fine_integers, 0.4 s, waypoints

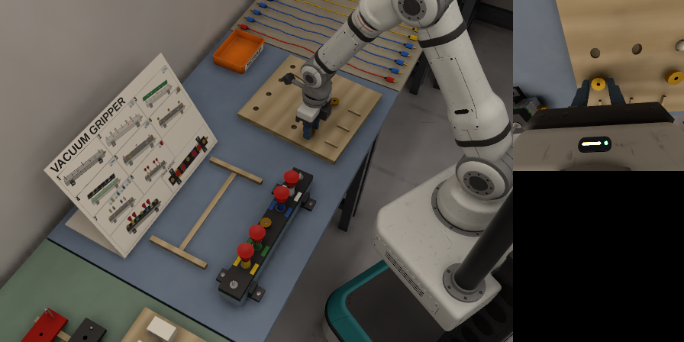R 490 137 39, 0 0 -100, 41 -91 0, 34. Base. Camera -238 788 1177, 49 -32 -81, -54 -84 0
49043,13668,3941,-30733,-6504,38,3403,0,0,0

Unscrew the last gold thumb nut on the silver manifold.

47233,16308,9958,-31404,-1319,9,3403,-2,0,2
